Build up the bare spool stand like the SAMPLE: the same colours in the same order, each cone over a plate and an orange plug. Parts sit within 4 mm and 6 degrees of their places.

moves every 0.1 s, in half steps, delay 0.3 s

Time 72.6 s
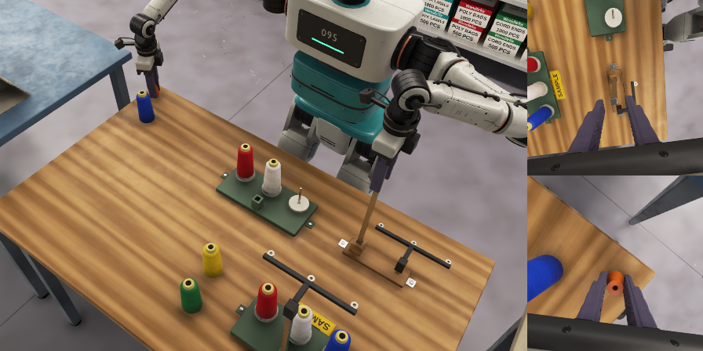C550 R412781578500600500510500599027e458685629 L571713424500600500557500582036e642672432

R552438460500494498500e508504506
R564450450500492498500e500502500
R574462444500490498500
R578470441500490498500
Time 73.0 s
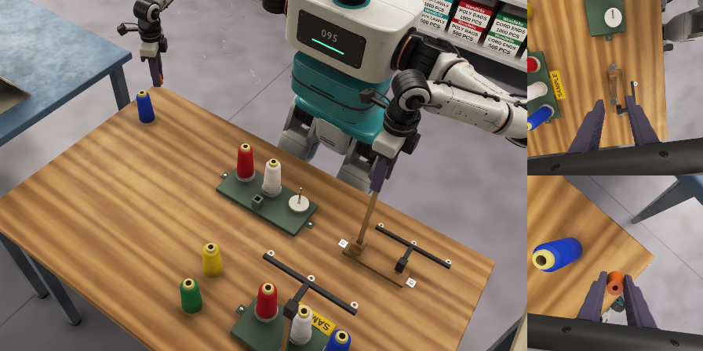C550 R419766573500600500506500600027e462685634 L572712424500600500557500582036e642672432

R582478439500490498500
R584484439500488498500
R582488439500488498500
R582492439498488498500
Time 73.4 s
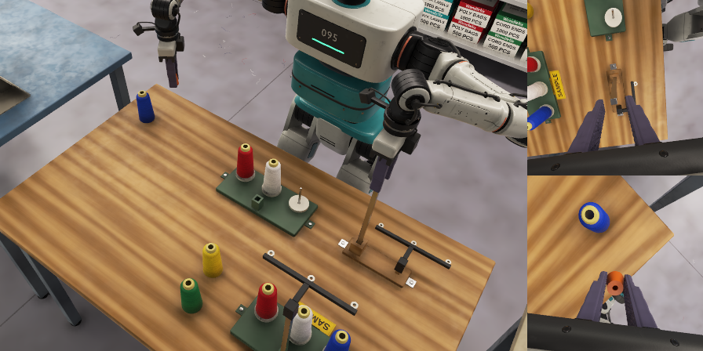C550 R436757561499600500499500600027e461685632 L572713424500600500557500582036e642672432

R584494437498488498500
R584494437500488498500
R582494437500488498500e449492414
R582496437498488500500e453488402 Le502494502
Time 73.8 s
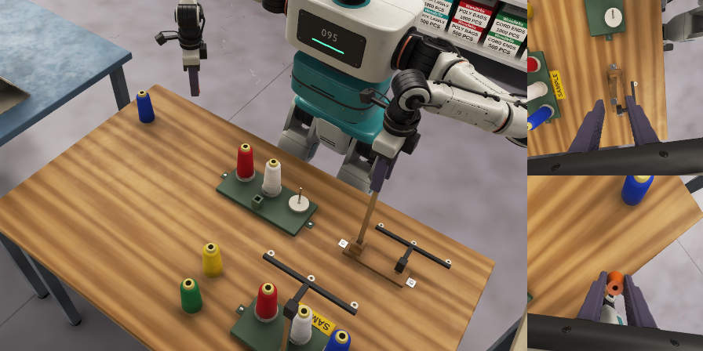C550 R455755548500600500490500599027e453685624 L572713424500600500557500582036e642672432

R582496437498486500500e459486388
R580494437500486498500
R580492435500488498500
R580494433498488498500
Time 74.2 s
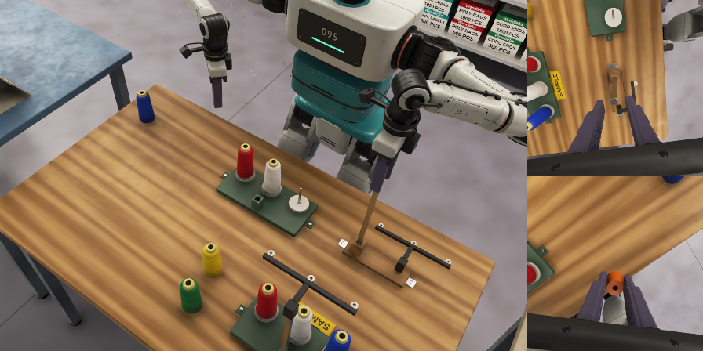C550 R473754534499600500480499598027e442683604 L572713424500600499557501582036e642671432

R580494433498486498500
R578494431498486498500
R576494428498488498500e527490378
R574494426500488498500
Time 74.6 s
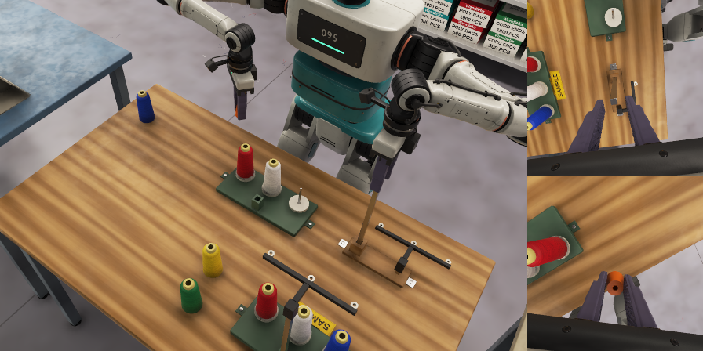C550 R491752519499600501471499596027e437681575 L572713424500600500557501582036e642671432

R570494424500488500500
R569494422498488500500
R565494418496490498500
R557494414498490498500
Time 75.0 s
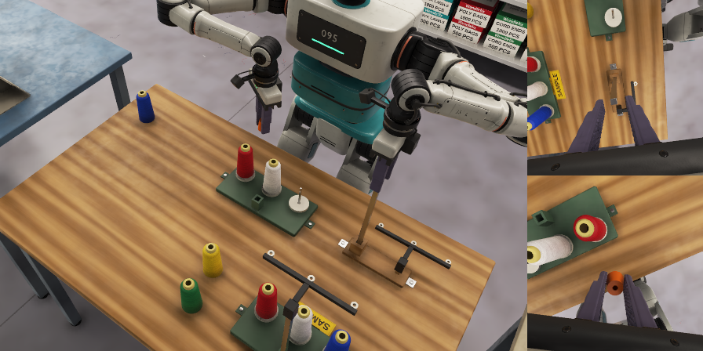C550 R508751504500600501462499592027e444680546 L572713424500600500557500582036e642671432

R551494410498490498500
R543496406498490500500
R535500402498490500500
R531510404498492500500
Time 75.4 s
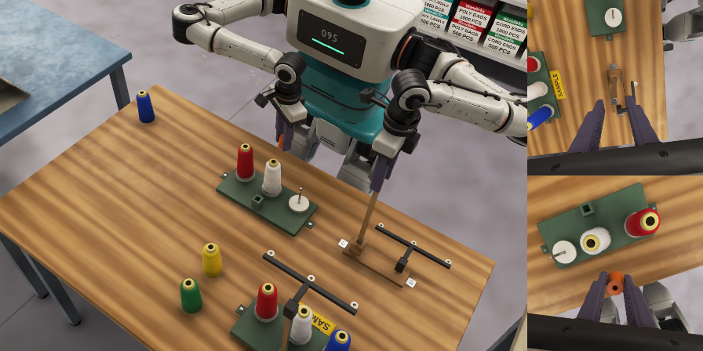C550 R522750486500600501454499589027e456679526 L572713424500600499557501582036e642671432

R529520412496494500500
R518532436496494500500
R508538462
R500526482
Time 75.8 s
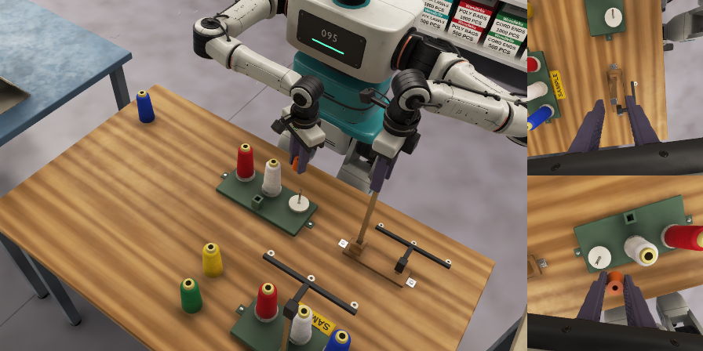C550 R531751465500600502449498586027e471681513 L572713424500600499557501582036e642671432

hold
hold
hold
hold
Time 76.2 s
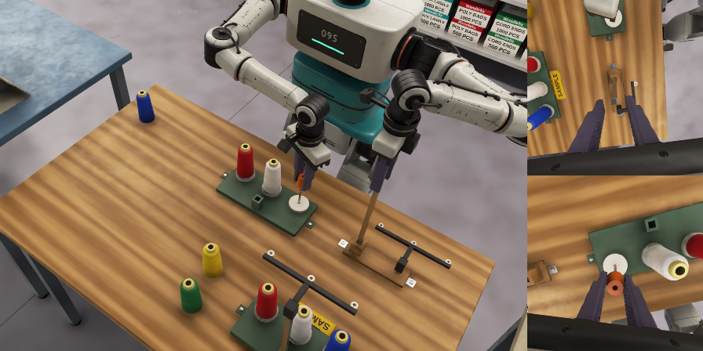C550 R533757458500600500447500585027e478684508 L572713424500600500557500582036e642671432

hold
R500510500502500498500
R500520502502500496500
R500522502
R500522500
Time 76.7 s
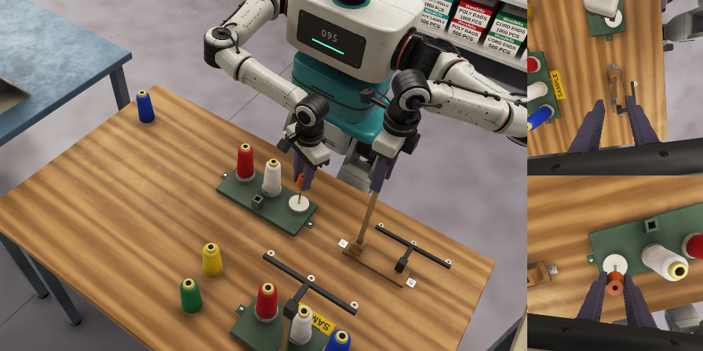C550 R533757458500600500447500585027e478684508 L572713424500600500557500582036e642671432

R502534500
R502550500
R500562500
R500562500
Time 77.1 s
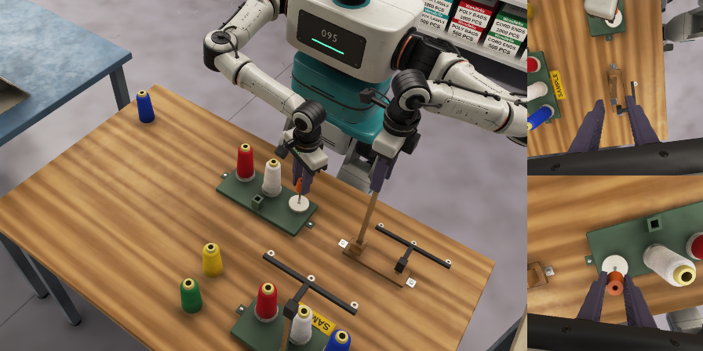C550 R533762458502600501447500585027e477687509 L572713424500600500557500582036e642671432

R502548500
R500530500
R500514500
hold
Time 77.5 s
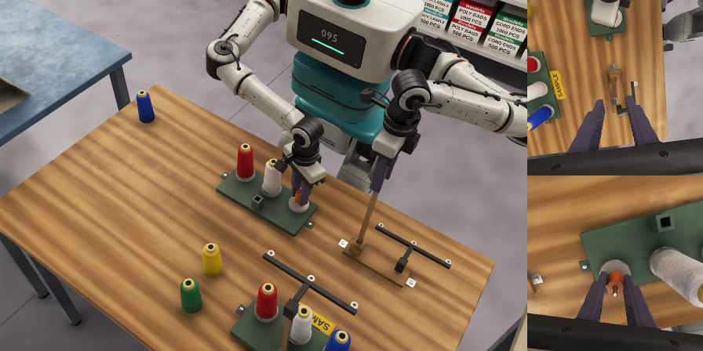C550 R533775458501600501447500585027e478694509 L572713424500600500557500582036e642671432

hold
R500502500500500500517
hold
hold
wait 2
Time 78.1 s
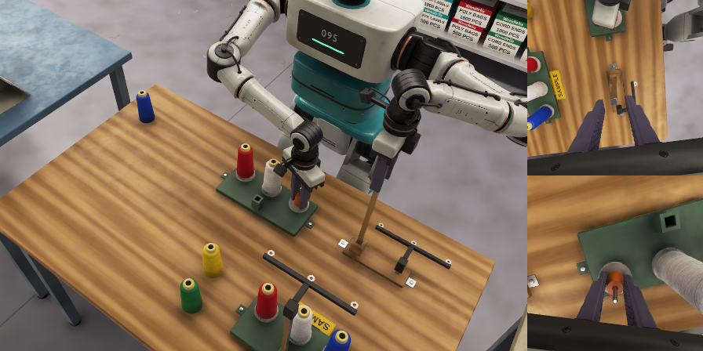C550 R533778458502600501447500585027e479696509 L572713424500600500557501582036e642671432

hold
R500484500
R500456500
R498428500500500500523
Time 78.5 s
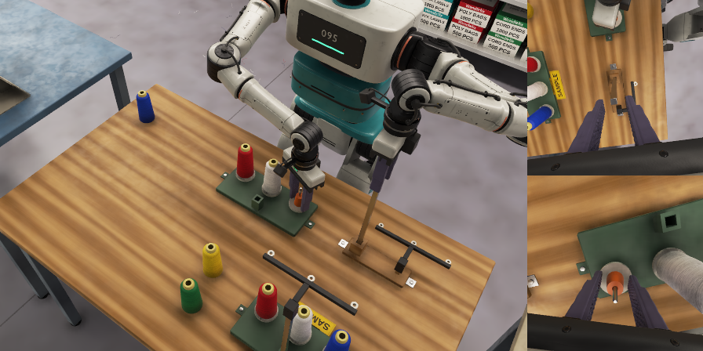C550 R533778458502600501447500585044e479696509 L572713424500600500557500582036e642671432

R498410500
R496400502502502500500
R490396506502504500500
R482400508500504500500
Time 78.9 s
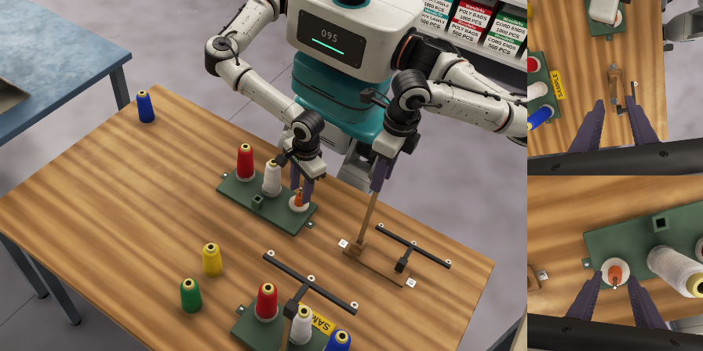C550 R533766458502600501447500585044e478691509 L572713424500600500557500582036e642671432

R472410512500504500500
R460424518502506500500
R446442522502506500500
R434464528500504500500
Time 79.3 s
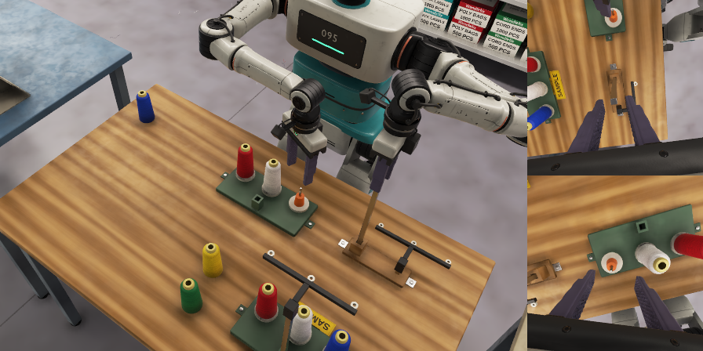C550 R530744459502600500449501586067e475679510 L572713424500600500557500582036e642671432

R422484533500506500500
R414498541502506500500
R412508549502506502500
R412510555502508502500e440502576
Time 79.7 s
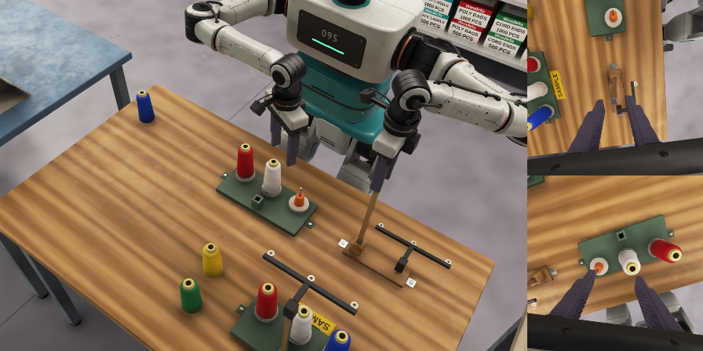C550 R517733465502600500453501588067e466673517 L572713424500600500557500582036e642671432

R414510557502508500500
R416510561500508500500 L500500500
R418512563500508502500
R418510565502508502500
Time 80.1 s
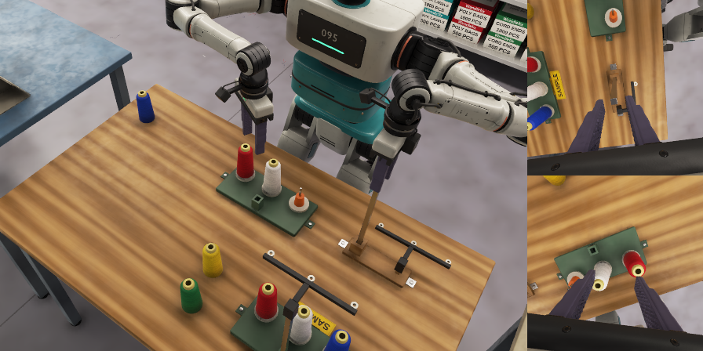C550 R497734476502600501458500591067e452674532 L572712424500600500557500582036e642671432

R418508565502508502500
R420508565502508500500
R422510567502508500500
R422510569502508502500
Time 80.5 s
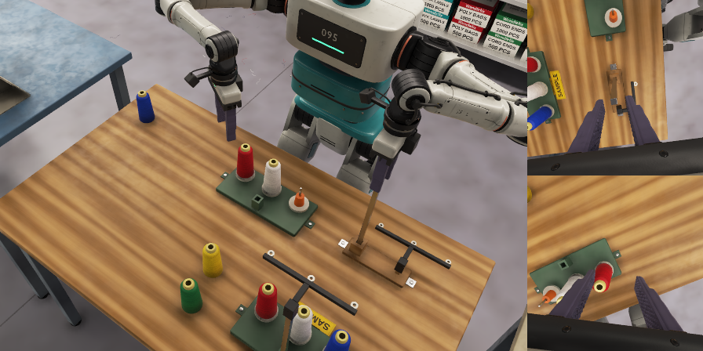C550 R479737490501600500463500593067e442677552 L572713424500600500557500582036e642671432

R422510569500508502500e497504590
R422510569500508502500e503500588
R422510569500508500500
R424510570502508500500
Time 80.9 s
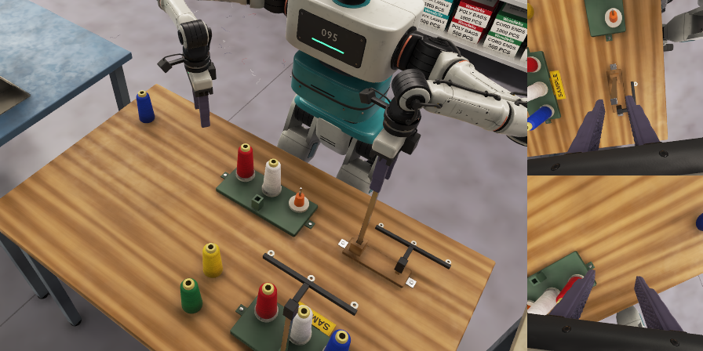C550 R461739504501600500469500595067e437680573 L572713424500600500557500582036e642671432

R424510570502508502500
R424510570500506502500
R422512569500506502500
R424514570502506502500
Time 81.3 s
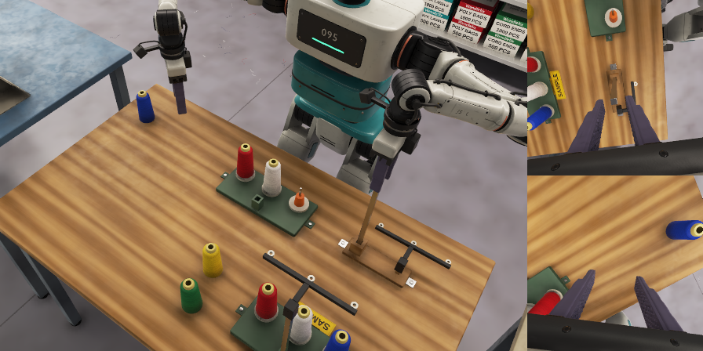C550 R443741520501600500475500597067e439681592 L572713424500600500557500582036e642671432

R424518570502506500500
R424524570500506500500
R428530568500506502500
R440534554
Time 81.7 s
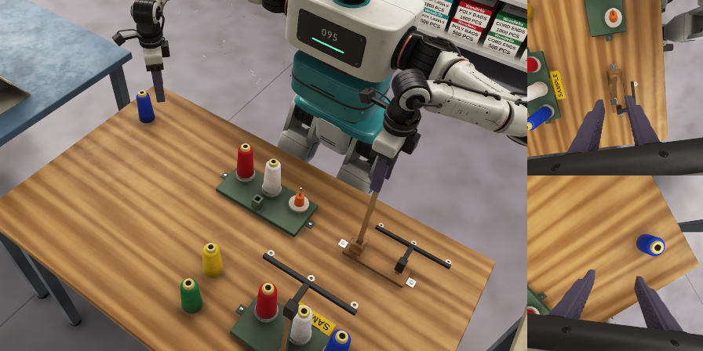C550 R426744535501600500479500598067e443683606 L572713424500600500557500582036e642671432

R460538536502502502500
R478530520
R492514508
hold
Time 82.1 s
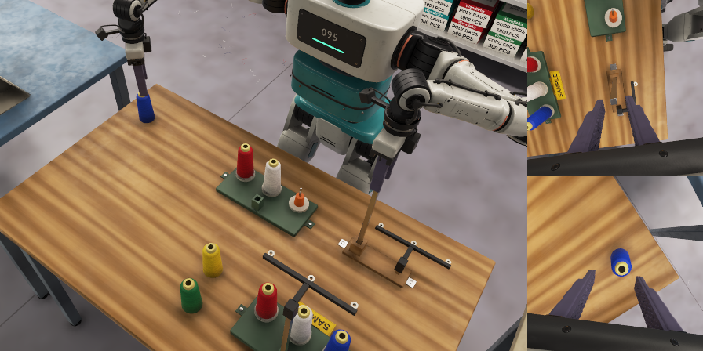C550 R411751548501600500483500598067e447684614 L572712424500600500557501582036e642671432

hold
hold
hold
R498524498
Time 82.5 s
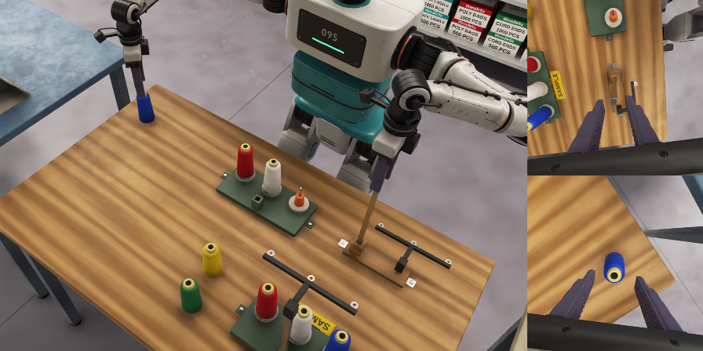C550 R410754550500600500483500599067e447685615 L572713424500600500557500582036e642671432

R498550496
R500564498
R500566500
R500552500
R500534500498500500500
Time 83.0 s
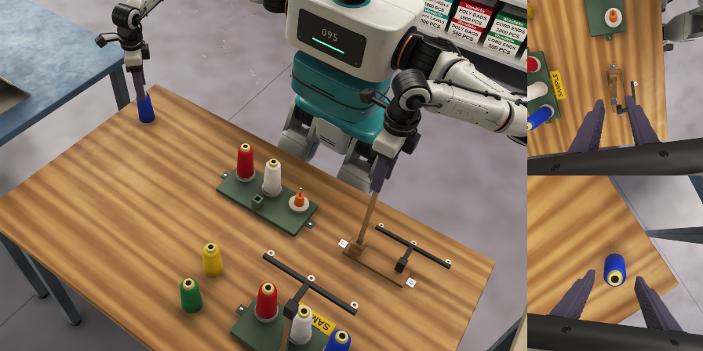C550 R410759549500600501483500599067e447685614 L572713424500600500557500582036e642671432

R500516500
hold
hold
R500500500500500500461
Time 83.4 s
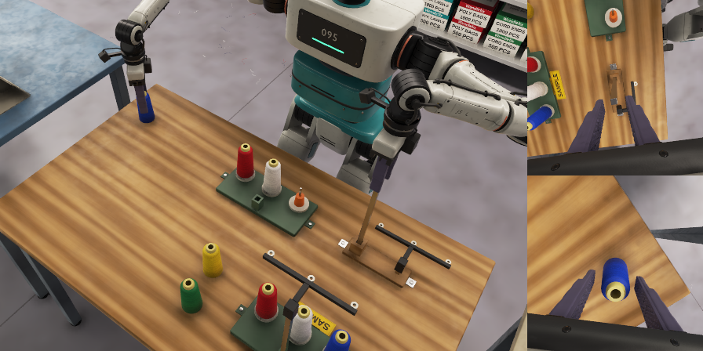C550 R410771549500600500483500599067e446687613 L572713424500600500557500582036e642671432

hold
hold
hold
hold
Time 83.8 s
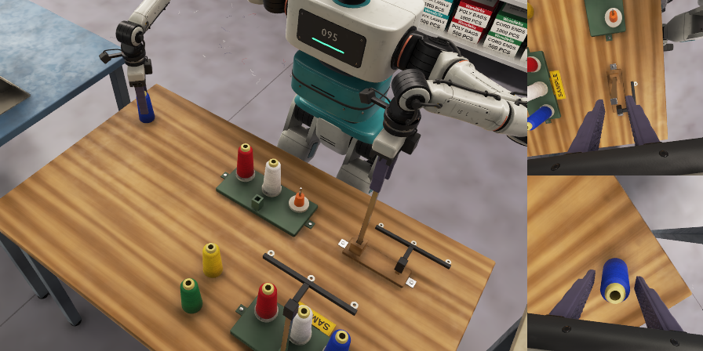C550 R410771549500600500483500599067e446687613 L572713424500600500557500582036e642671432

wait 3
R502472498
R508446492
R524432480500498500500
R542430468
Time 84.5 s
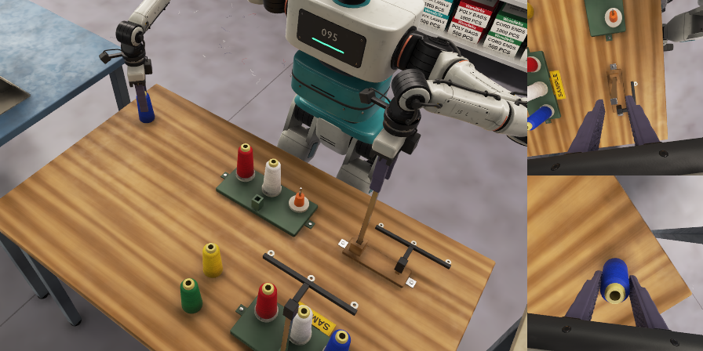C550 R410771549500600500483500599044e446687613 L572713424500600500557500582036e642671432

R558434458500498500500
R568442448500496500500e490488480 Le498500500
R574450442500494498500e484486468
R576456440
